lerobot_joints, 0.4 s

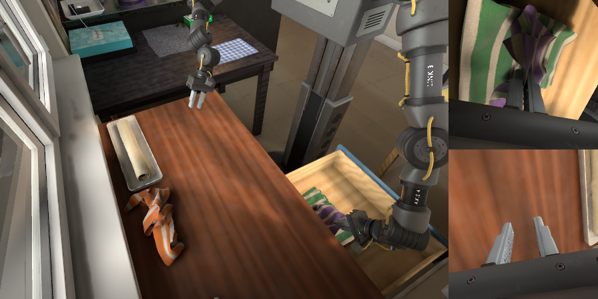R joints 38 43 -77 109 -36 -54 25, 466 -203 911, 47 16 -87, 88 -3 47, 31. L joints 14 42 -54 22 -58 38 45, 227 471 722, 8 -62 -78, -3 -78 62, 4. Torso joints 940. Camera 783 602 1606, -32 -57 -76, -86 51 -1
{"right_j1.pos": 38.0, "right_j2.pos": 42.8, "right_j3.pos": -76.6, "right_j4.pos": 109.3, "right_j5.pos": -35.7, "right_j6.pos": -54.1, "right_j7.pos": 24.9, "right_grip.pos": 28, "left_j1.pos": 13.7, "left_j2.pos": 42.2, "left_j3.pos": -53.9, "left_j4.pos": 21.9, "left_j5.pos": -58.1, "left_j6.pos": 38.3, "left_j7.pos": 44.9, "left_grip.pos": 4, "t1.pos": 940.2}

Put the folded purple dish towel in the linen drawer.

{"right_j1.pos": 38.0, "right_j2.pos": 42.8, "right_j3.pos": -76.6, "right_j4.pos": 109.3, "right_j5.pos": -35.7, "right_j6.pos": -54.0, "right_j7.pos": 24.9, "right_grip.pos": 28, "left_j1.pos": 16.9, "left_j2.pos": 40.0, "left_j3.pos": -76.9, "left_j4.pos": 15.8, "left_j5.pos": -38.3, "left_j6.pos": 54.9, "left_j7.pos": 62.6, "left_grip.pos": 3, "t1.pos": 940.2}
